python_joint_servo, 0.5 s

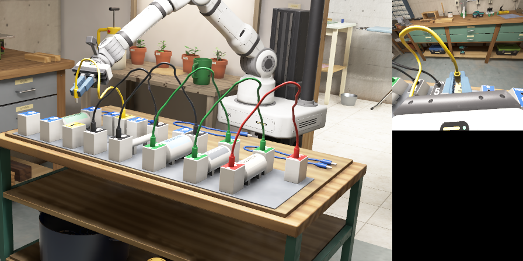R joints 15 45 83 -79 -32 -120, 849 -94 1044, 84 31 -44, 34 -94 -1, 13. Torso joints 512. Base. Camera 1876 1263 1424, -73 -63 -28, -66 75 6
arm.servo_j([0.264, 0.777, 1.455, -1.383, -0.555, -2.086])
arm.gripper.move(0.013)
torso.move(0.512)
base.move(0.000, 0.000, 0.000)

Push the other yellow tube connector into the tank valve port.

arm.servo_j([0.296, 0.938, 1.301, -1.511, -0.708, -2.076])
arm.gripper.move(0.000)
